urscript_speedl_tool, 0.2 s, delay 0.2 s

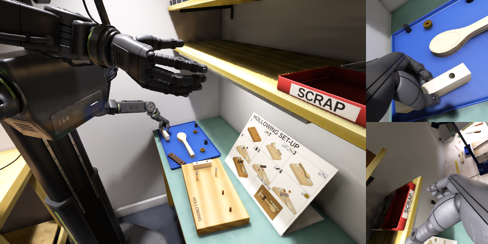R 3 58 310, 92 16 35, 29 30 -91, 81, tips 13 -10 103, 18 89 104, 3 90 105, -11 90 102, -24 88 86. L -176 653 1034, -8 97 -24, -85 -19 -49, 15, tips 12 -22 105, 20 -49 106, 5 -51 105, -8 -33 52, -18 -33 46. Base. Camera 703, -4 49 87, 100 8 0

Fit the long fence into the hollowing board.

speedl(in_tool([0.000, 0.000, -0.003, 0.00, 0.00, 0.00]), a=5) # right
rq_move(0) # right
set_thumb([0.000, 0.000, 0.000]) # right
set_index([0.000, 0.000, 0.000]) # right
set_middle([0.000, 0.000, 0.000]) # right
set_ring([0.000, 0.000, 0.000]) # right
set_little([0.000, 0.000, 0.000]) # right
speedl(in_tool([0.168, -0.111, -0.100, 0.18, -0.10, 0.15]), a=5) # left
rq_move(254) # left
set_thumb([0.000, 0.000, 0.000]) # left
set_index([0.000, 0.000, 0.000]) # left
set_middle([0.000, 0.000, 0.000]) # left
set_ring([0.000, 0.000, 0.000]) # left
set_little([0.000, 0.000, 0.000]) # left
set_base([0.000, 0.000, 0.00])
